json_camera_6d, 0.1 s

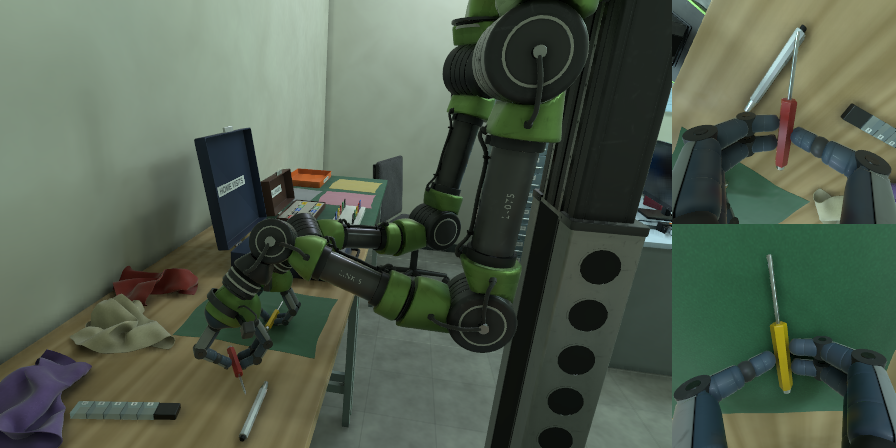R -148 230 987, -5 95 31, 98 9 -15, 13, tips 0 -17 129, 12 13 131, -12 14 131. L -175 247 730, -4 95 31, -91 9 -41, 11, tips 0 15 129, 12 -13 130, -12 -13 131. Base. Camera 1356, 5 -95 -31
{"right": {"position": [-0.148, 0.230, 0.987], "rotation": [0.168, -0.298, 0.940, 0.985, 0.095, -0.146], "gripper": 0.013, "thumb": [0.000, -0.017, 0.129], "index": [0.012, 0.013, 0.131], "middle": [-0.012, 0.014, 0.131]}, "left": {"position": [-0.175, 0.247, 0.730], "rotation": [0.419, 0.304, -0.856, -0.907, 0.094, -0.411], "gripper": 0.011, "thumb": [0.000, 0.015, 0.129], "index": [0.012, -0.013, 0.130], "middle": [-0.012, -0.013, 0.131]}, "base": [0.000, 0.000, 0.000]}

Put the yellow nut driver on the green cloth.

{"right": {"position": [-0.148, 0.230, 0.987], "rotation": [0.168, -0.299, 0.939, 0.985, 0.094, -0.146], "gripper": 0.021, "thumb": [0.000, -0.021, 0.129], "index": [0.012, 0.018, 0.131], "middle": [-0.012, 0.019, 0.131]}, "left": {"position": [-0.175, 0.247, 0.730], "rotation": [0.419, 0.304, -0.856, -0.907, 0.094, -0.411], "gripper": 0.000, "thumb": [0.000, 0.012, 0.127], "index": [0.012, -0.009, 0.129], "middle": [-0.012, -0.011, 0.129]}, "base": [0.000, 0.000, 0.000]}
